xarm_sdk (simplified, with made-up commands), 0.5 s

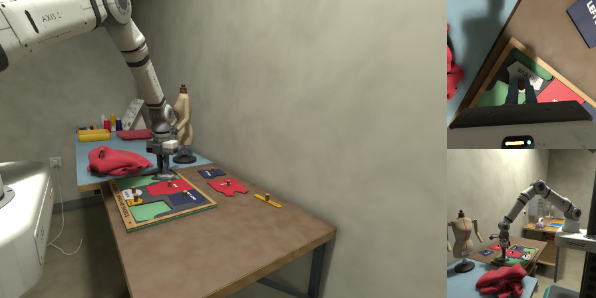R 493 425 36, 0 0 -100, 66 -75 0, 12. Base. Camera 228 -401 336, 53 81 -24, 84 -55 2
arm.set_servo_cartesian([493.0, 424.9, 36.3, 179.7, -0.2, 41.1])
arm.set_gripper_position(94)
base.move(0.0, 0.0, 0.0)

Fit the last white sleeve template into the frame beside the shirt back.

arm.set_servo_cartesian([493.3, 425.1, 29.5, 179.7, -0.2, 41.1])
arm.set_gripper_position(3)
base.move(-0.2, 0.0, 0.0)
